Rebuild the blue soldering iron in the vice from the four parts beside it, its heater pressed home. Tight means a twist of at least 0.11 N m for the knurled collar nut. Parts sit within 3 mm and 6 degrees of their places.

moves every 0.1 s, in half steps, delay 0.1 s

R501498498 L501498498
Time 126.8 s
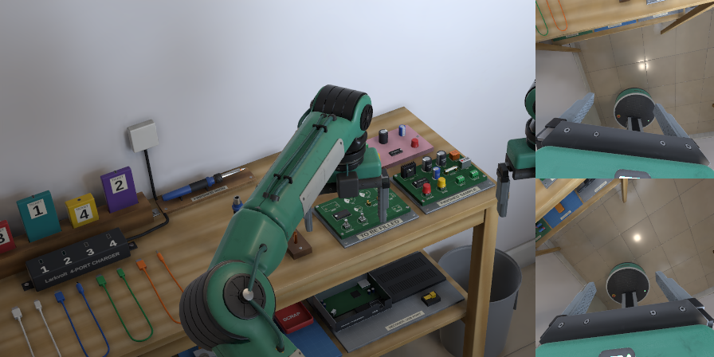C538 R591740530500600501599500510110e669702481 L512741529500600500599500510110e471702446

B502501500
B508502500
B517504500
B527506500
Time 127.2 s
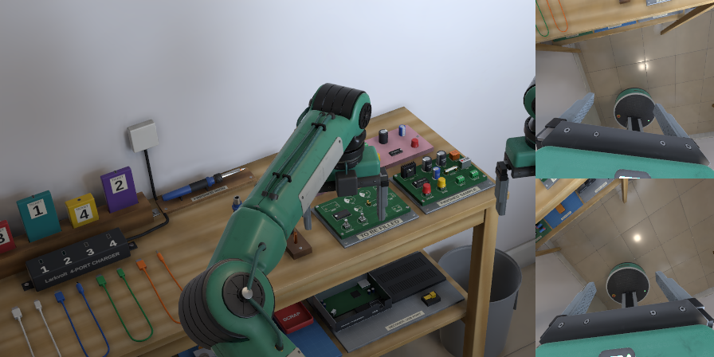C538 R589739532500600501599500510110e667702484 L511741531500600501599500510110e470703449

B535509500
B542510501
B548512501
B553513501
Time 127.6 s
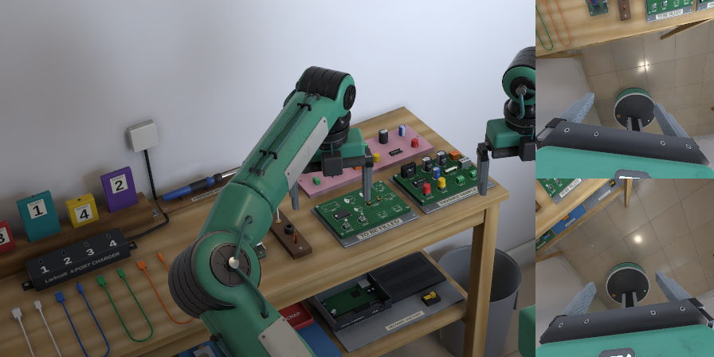C538 R583740549500600500599500511110e661703500 L504741548500600500599500511110e464703465

B557514500
B560515500
B561515500
B561515501
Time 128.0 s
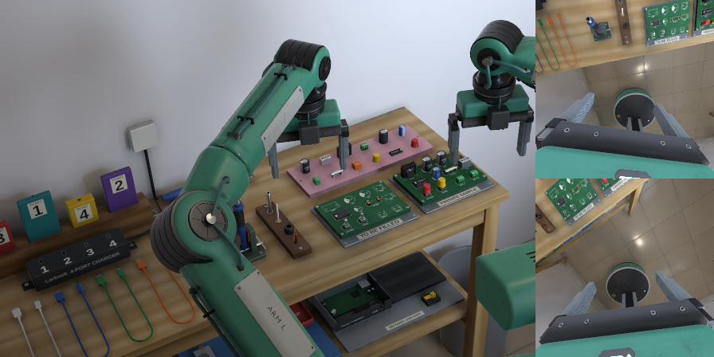C538 R575740573500600500599500511110e653702524 L496742572500600500599500511110e455703489

L502496494 B559515501
B557514501
B552513500
R504498495 B548512500
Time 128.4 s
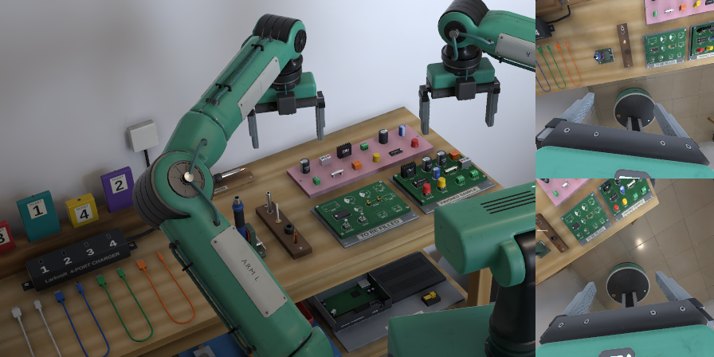C538 R566740596500600500599500511110e644702547 L487741594500600500599500511110e447702511

B541510500
B534508501
B525506501
B517504500
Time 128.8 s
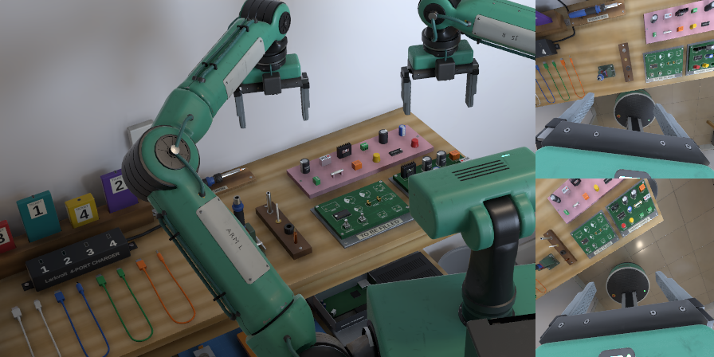C538 R561740610500600500599500511110e639702561 L482742609500600500599500511110e441702525

hold
hold
hold
hold
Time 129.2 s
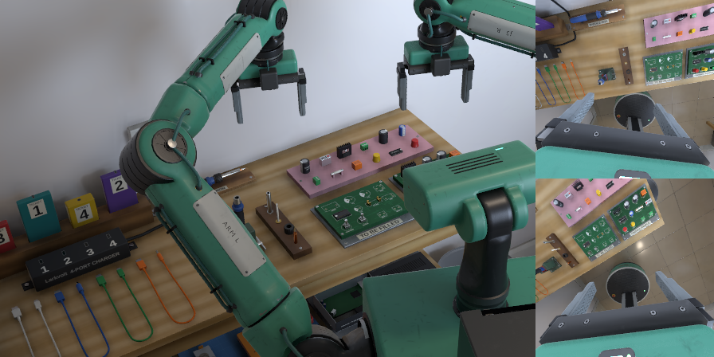C538 R561740611500600500599500511110e639702563 L482741610500600500599500511110e441702527

hold
L499516506500492500484
L499532506500484500468
R502496496 L499558513500480500500
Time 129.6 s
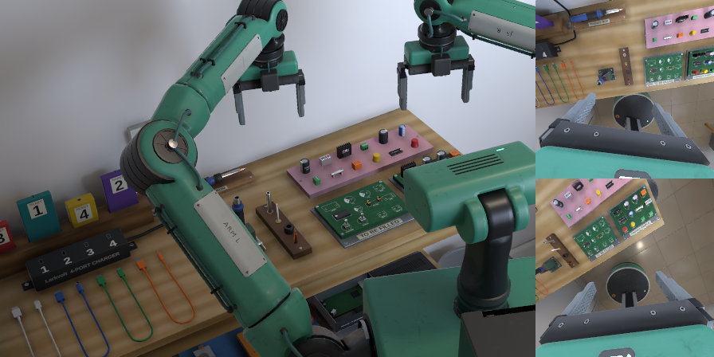C538 R561740612500600500599500511110e639702563 L481745611500600500599500516083e441703528

L498578519500480500479e483538530
L498596525500480500500e481546533
L497604527500480500485e485546535
L496608524500480500500e481556538
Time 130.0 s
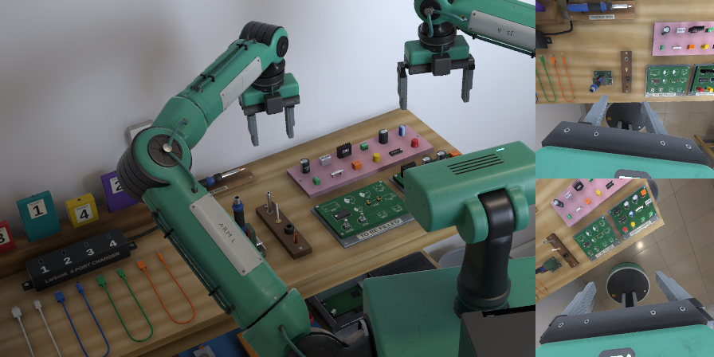C538 R560740612500600500599500511110e639702563 L481764616500600500595500531046e437711534

L498606521502480501484e482558536
L498608519502480501500e490550533
R502498496 L499606517500482500500
L501598513500488500500e491554531
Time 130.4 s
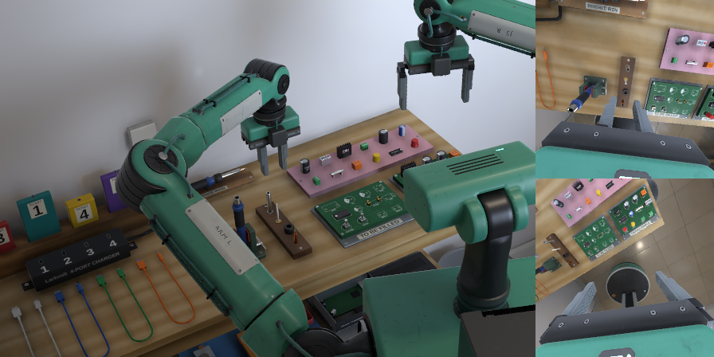C538 R560740612500600500599500511110e639702563 L480784620500600500591500542030e434719539

L499588508e486558527
L501566503
L502542501
L501518498
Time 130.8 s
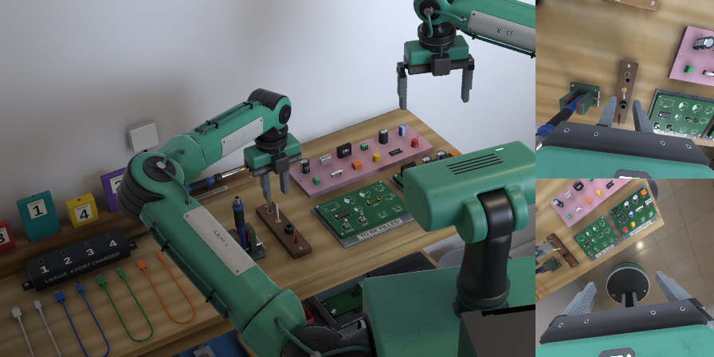C538 R560740612500600500599500511110e639702563 L480801622500600500589500546030e432730544

hold
L501498498
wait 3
L502496496
L503494497
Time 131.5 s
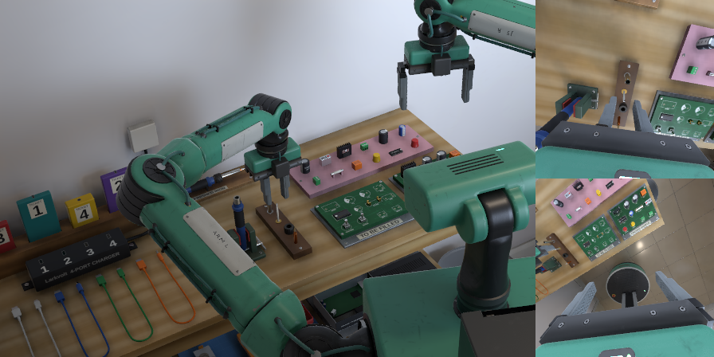C538 R561740612500600500599500511110e639702563 L480802622500600500589500546030e432730544

hold
hold
hold
L500508496
L500522496
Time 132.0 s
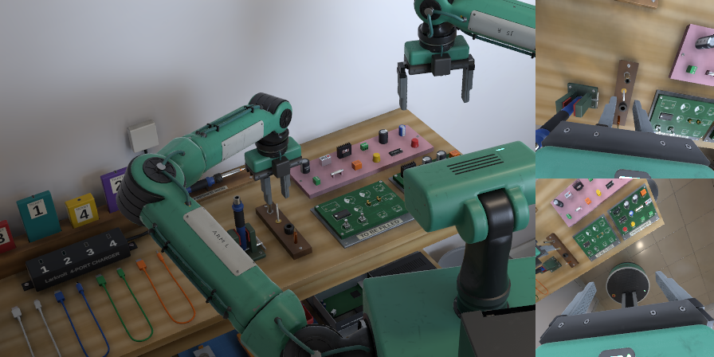C538 R561740612500600500599500511110e639702563 L480803622500600500589500546030e432731544

L500536496
L501540498
L501536498e502514510
L501526498e503508508
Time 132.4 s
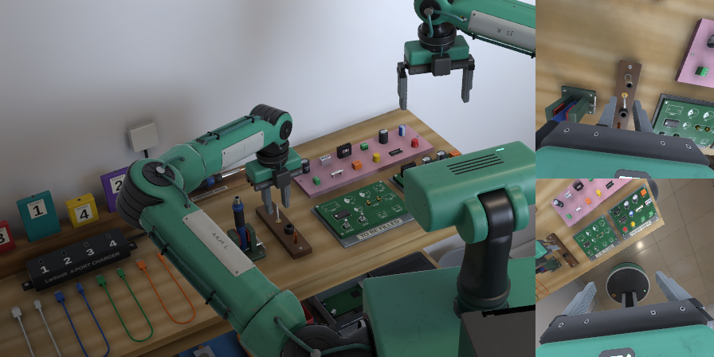C538 R560740612500600500599500511110e639702563 L480811622500600500589500546030e431734545

hold
hold
L501498498
L501498498500500500470
hold
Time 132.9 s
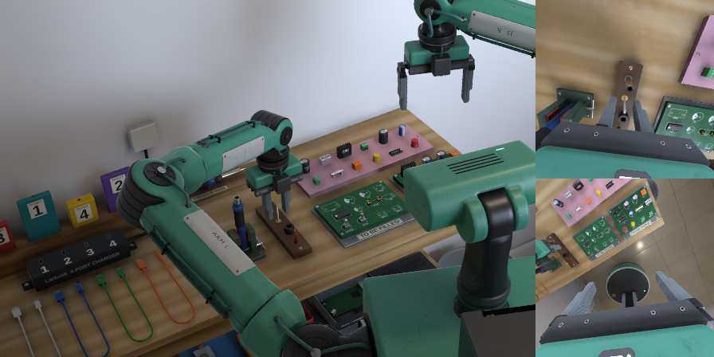C538 R561740612500600500599500511110e639702563 L480812622500600500589500546030e431734545

hold
hold
hold
hold
L501486498
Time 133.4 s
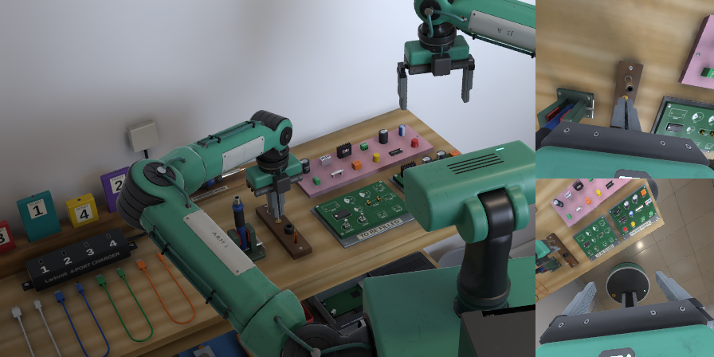C538 R561740612500600500599500511110e639702563 L480812622500600500589500546003e431734545

L501472498
L503450499
L503430499
L502410496e511466490
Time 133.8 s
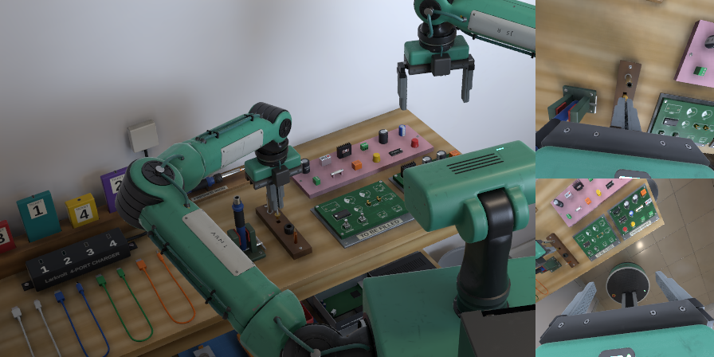C538 R560740612500600500599500511110e639702563 L480803622500600500589500546003e431731544

L500398496e513460486
L497390492e511462485
L491392485e506466481
L479400473e496468470
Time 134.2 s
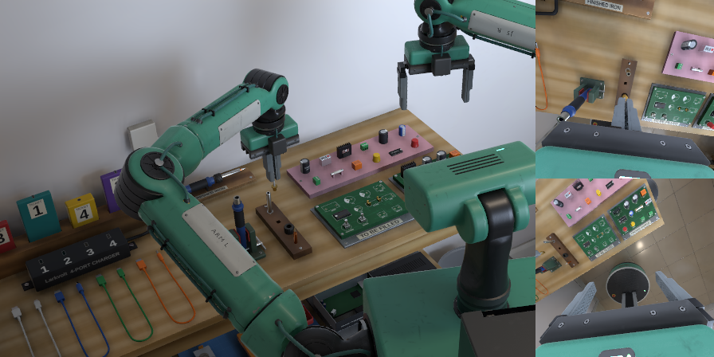C538 R561740612500600500599500511110e639702563 L479782620500600500589500546003e432723539

L466412459
L449438441
L439466430
L439492430
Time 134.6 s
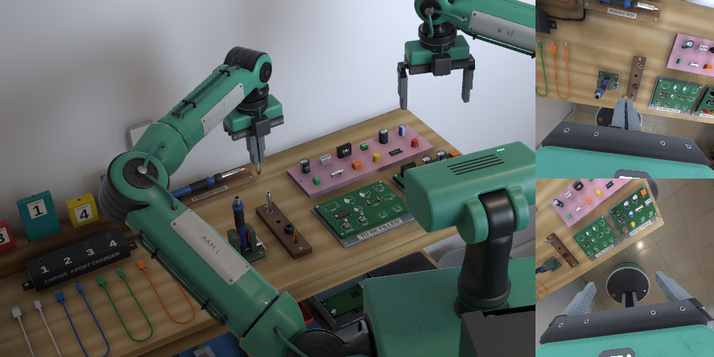C538 R561740611500600500599500511110e639702563 L469769610500600500589500546003e425720527

L446506438e454516445
L467518460
L486522481
L498518495
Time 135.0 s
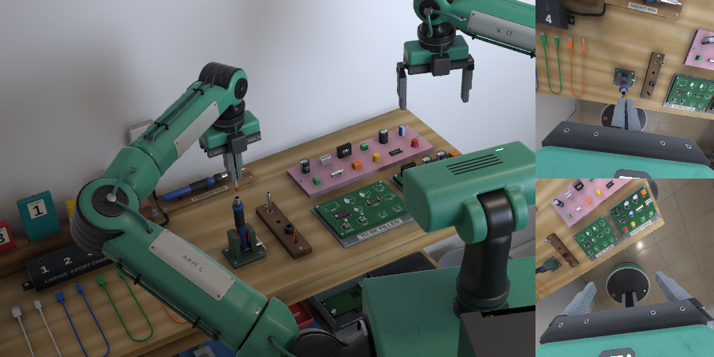C538 R560740611500600501599500511110e639702563 L461772601500600500589500546003e417724519

hold
hold
hold
hold
L503502499
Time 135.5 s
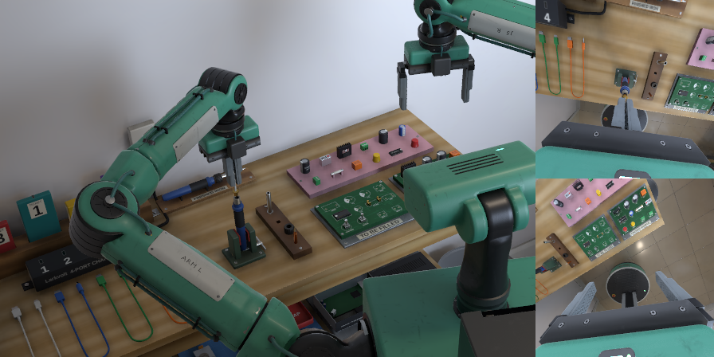C538 R560740611500600500599500511110e639702563 L461773601500600500589500546003e417724519

L503506499
L503508499
L503506497
L502506496
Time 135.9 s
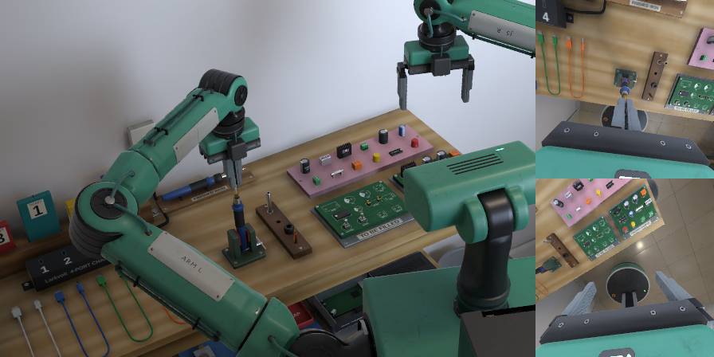C538 R560740612500600500599500511110e639702563 L461774601500600500589500546003e417725519

L501508498
hold
hold
hold
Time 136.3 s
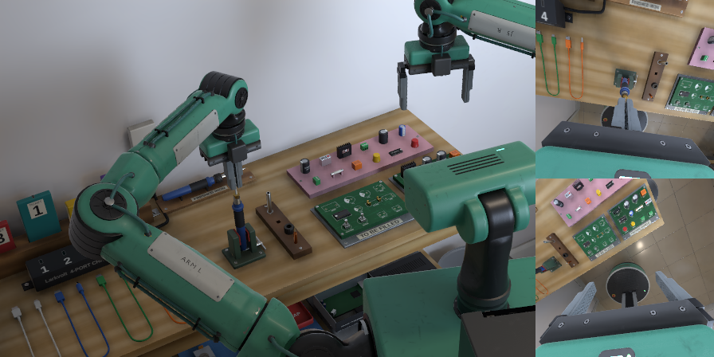C538 R561740611500600500599500511110e639702563 L461775601500600500589500546003e416725519

hold
L501510498
L501516498
L501520498
L501524498
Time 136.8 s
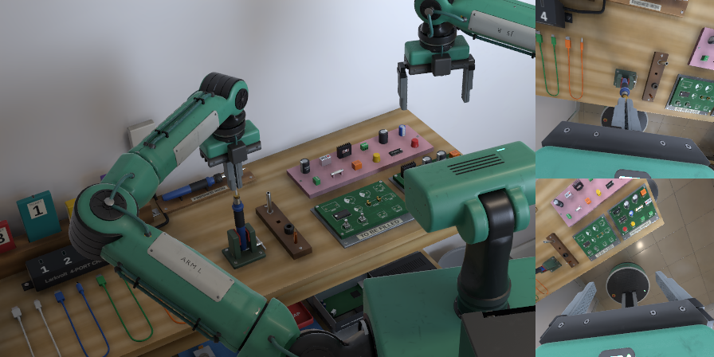C538 R561740611500600501599500511110e639702563 L461776601500600501589500546003e416726519

L501528498
L501530498
hold
L501526498
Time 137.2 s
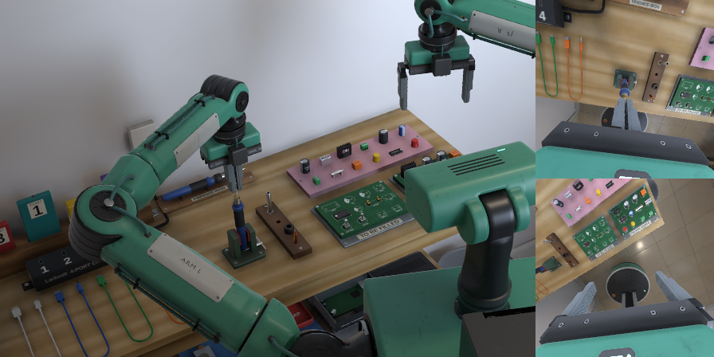C538 R561740611500600501599500511110e639702563 L461777601500600501589500546003e416726519

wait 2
L501518498
L501510498
L501504498e504496502
L501496498
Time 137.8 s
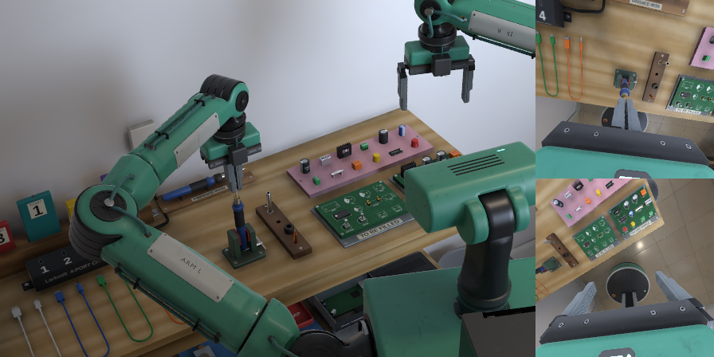C538 R561740612500600500599500511110e639703563 L461777601500600500589500545003e416726519

hold
hold
L503496497502500501527
hold
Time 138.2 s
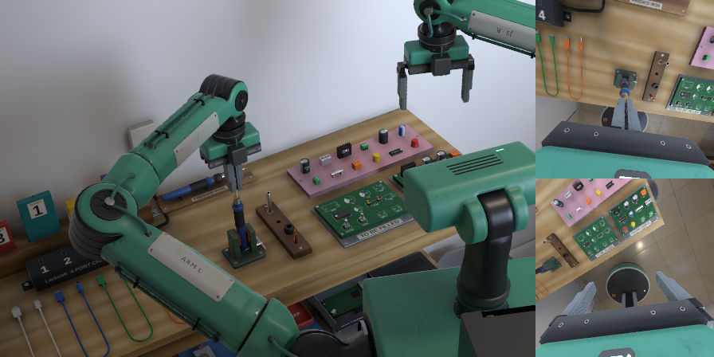C538 R560740612500600500599500511110e639702563 L461777601500600500589500545015e416725519

hold
L501498498
hold
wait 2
L503480499
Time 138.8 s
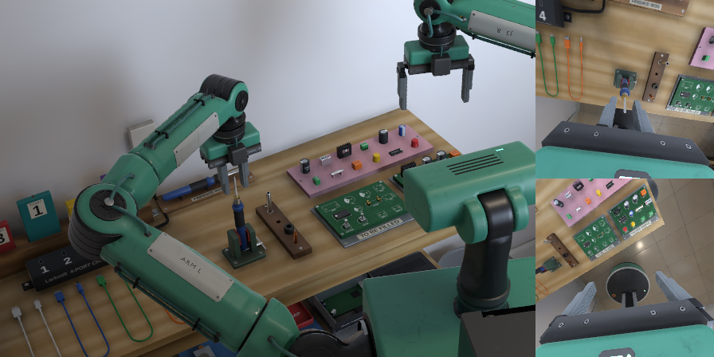C538 R560740612500600500599500511110e639702563 L461777601500600500589500545030e416725519

L503460497
L512434498
L524422500e528464512
L559436504e541458526
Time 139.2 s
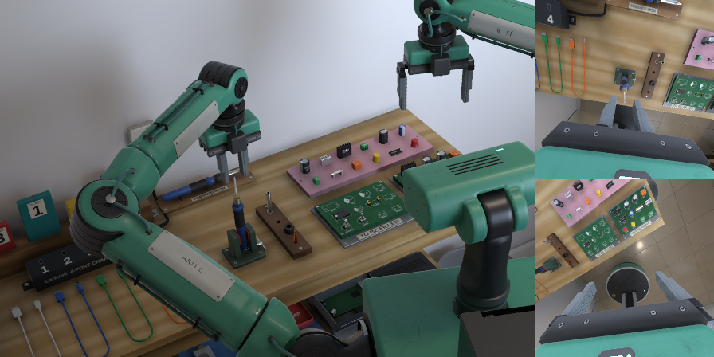C538 R560740611500600500599500511110e639702563 L463765601500600500589500546030e419721519

L593468507e550464541
L609510510e550478550
L601542509e543490551
L574574506e527508544
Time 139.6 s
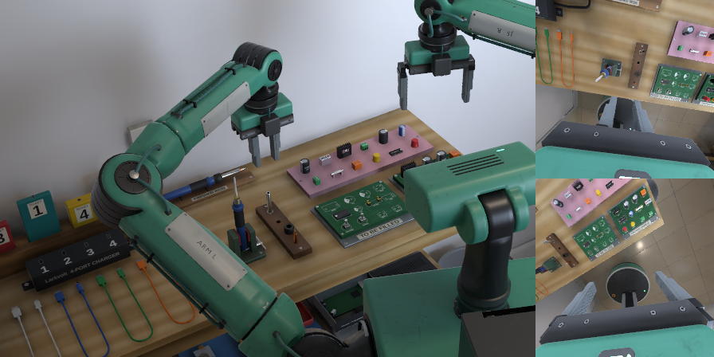C538 R561740612500600500599500511110e639702563 L482765603500600500589500546030e428715527

L549596502e512522538
L524612500e499534532
L509614500e493538527
L503606499e491540525
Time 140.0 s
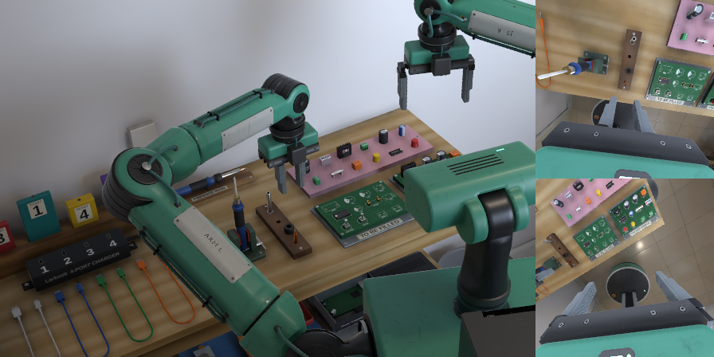C538 R561740612500600500599500511110e639702563 L489784604500600500589500546030e429719532

L501592498e495536522
L502570496
L502546496
L501520498
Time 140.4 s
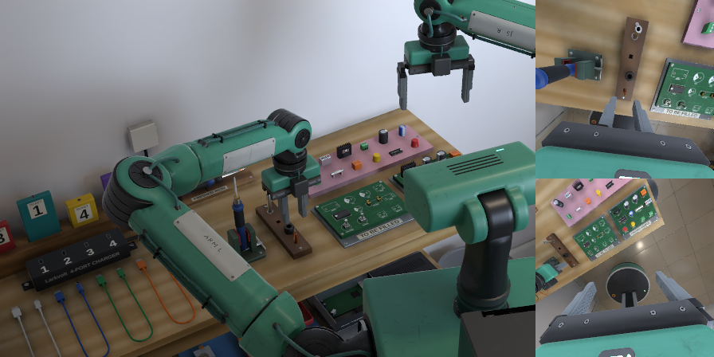C538 R561740612500600500599500511110e639702563 L489803604500600500589500545030e428727537

hold
L501498498
hold
L503500499
L503510499
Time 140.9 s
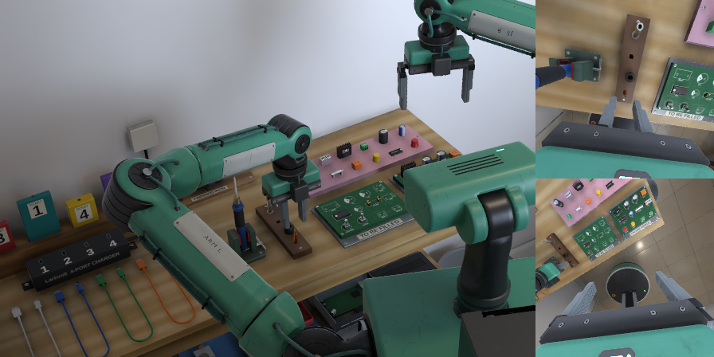C538 R561740611500600500599500511110e639702563 L489804604500600500589500545030e428727537

L503524499
L501538498
L501546498e503516514
L501542498e503516514
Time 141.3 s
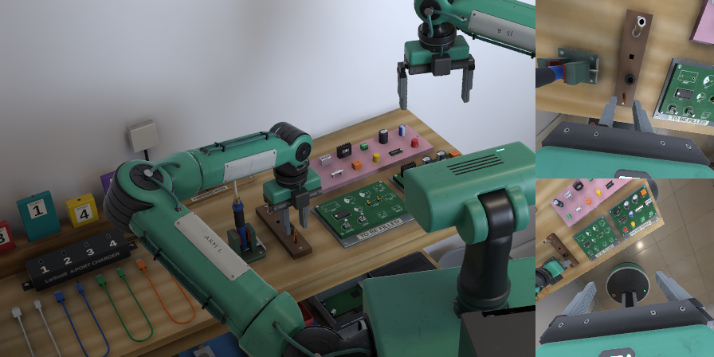C538 R560740612500600500599500511110e639702563 L489811604500600500589500546030e428730539

L501530498500500500500e503512512
L501514498
hold
hold
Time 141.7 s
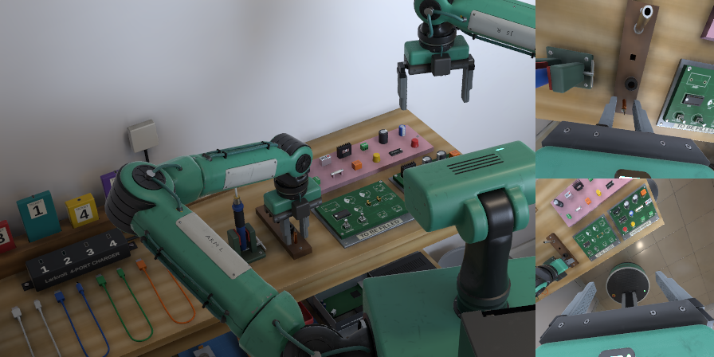C538 R561740612500600500599500511110e639702563 L489815604500600500589500546030e428731540

L501498498500500500470
hold
hold
hold
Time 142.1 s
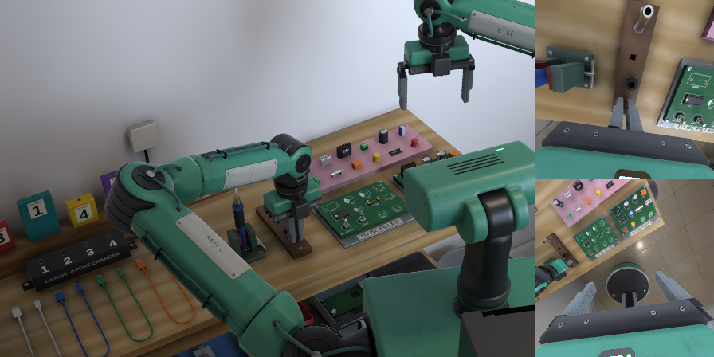C538 R561740612500600500599500511110e639702563 L489815604500600500589500546006e428731540

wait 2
L501486498
L501472498
L503450499
L503432499
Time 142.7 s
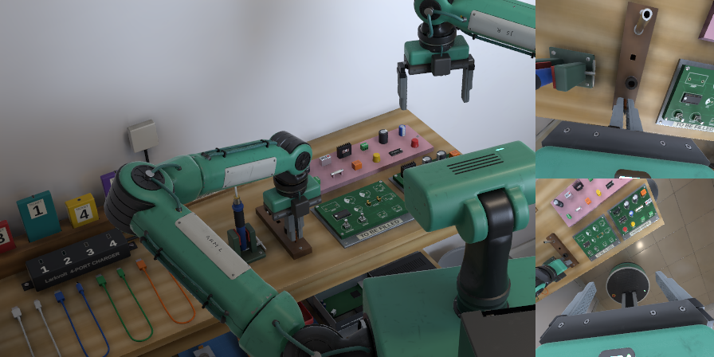C538 R561740612500600500599500511110e639702563 L489812604500600500589500546006e427730539

L501412498e507468483
L501400498e510462482
L501392498e512462483
L499392497e510464482
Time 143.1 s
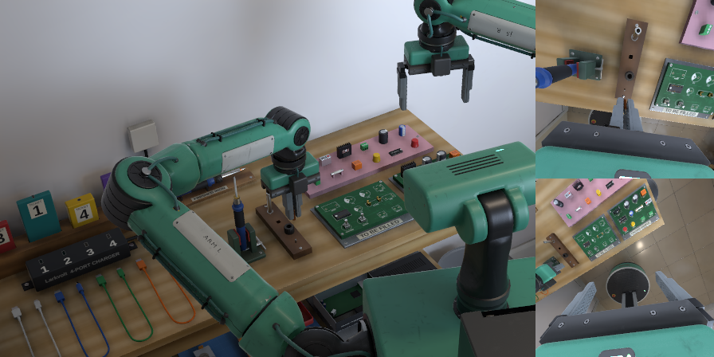C538 R561740611500600500599500511110e639702563 L489794604500600500589499546006e428722534

L493394497e510468482
L485394495e506472481
L467402495e499478478
L449412493e490486472
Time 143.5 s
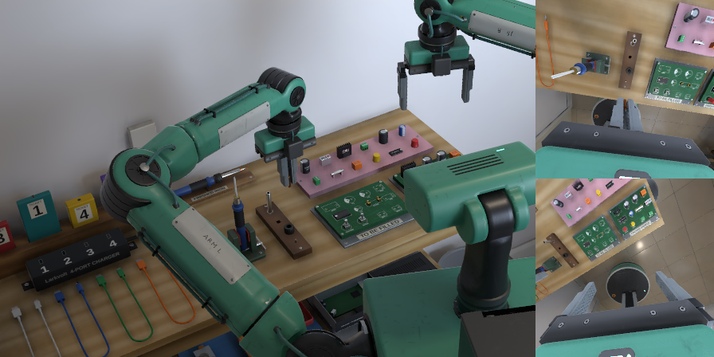C538 R561740612500600500599500511110e639702563 L487775604500600500589499546006e429717530

L423440491e477500468
L409468489e465514465
L409492489e463522469
L422506490e468524473
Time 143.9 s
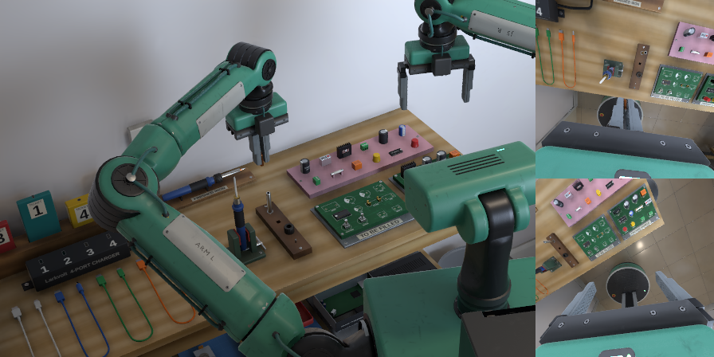C538 R561740611500600500599500511110e639702563 L470761602501600500589499546006e422718521

L453518493
L480522496
L496516498
hold
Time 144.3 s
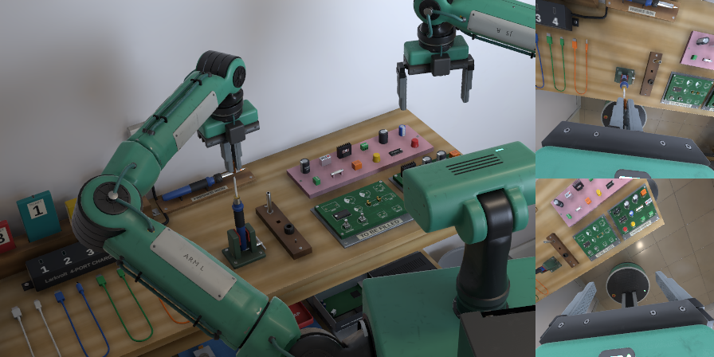C538 R560740612500600500599500511110e639702563 L461765601500600500589500546006e419721518

hold
L503498497
hold
L503502499
L503506499
L503508499
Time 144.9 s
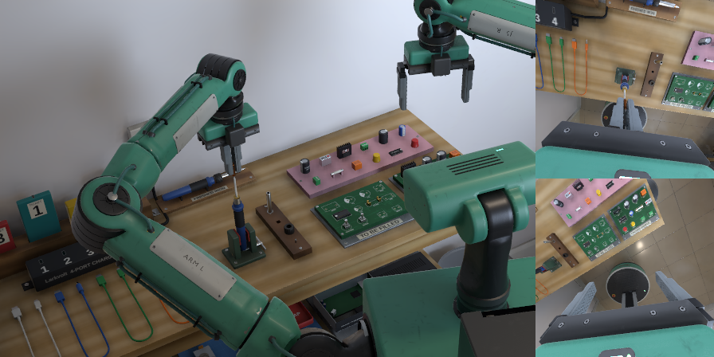C538 R560740611500600500599500511110e639702563 L461766601500600500589500546006e418722519

L503508499
hold
hold
hold
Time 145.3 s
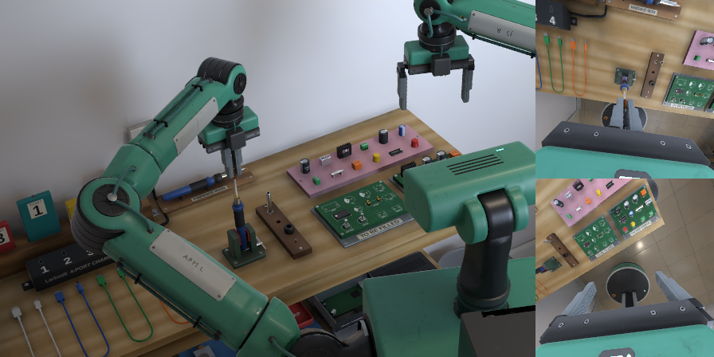C538 R560740611500600500599500511110e639702563 L461768601500600500589500546006e418722519

L502498496
L502502496
L502506496
L503508499
L503508499
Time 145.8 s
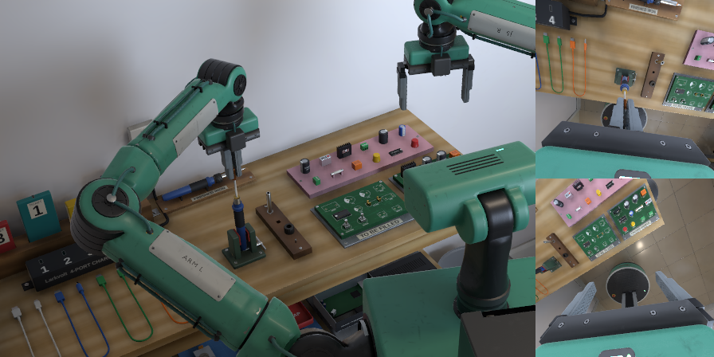C538 R560740612500600500599500511110e639702563 L461769601500600500589500546006e418723519

L503508499
L503508497
L503508497
L501508498
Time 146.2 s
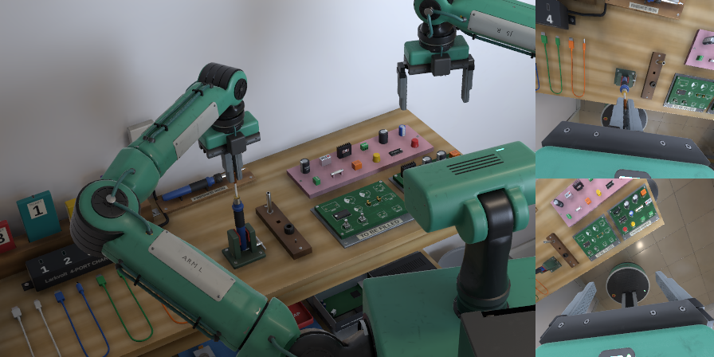C538 R560740612500600500599500511110e639702563 L461771601500600500589500546006e417724519

L501508498
L503508499
hold
hold
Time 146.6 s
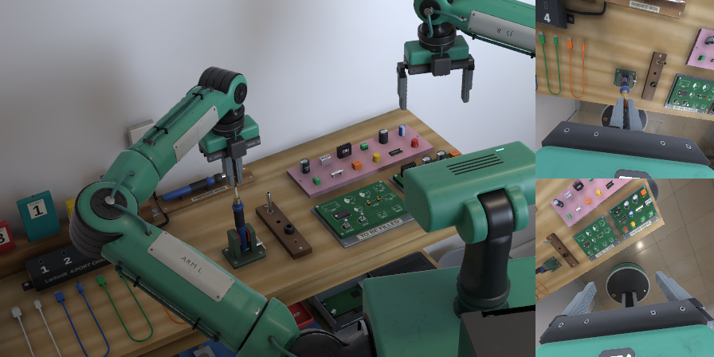C538 R560740612500600500599500511110e639702563 L461773601500600500589500546006e417725519

hold
L502498496500500500526
hold
hold
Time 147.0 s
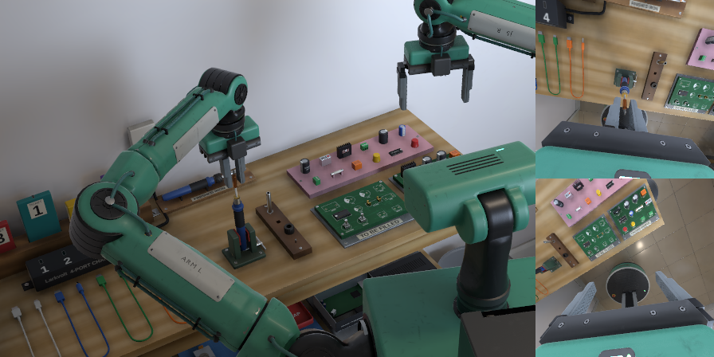C538 R560740612500600500599500511110e639702563 L461773601500600500589500546032e417725519

hold
hold
L503498499
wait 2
Le509484500
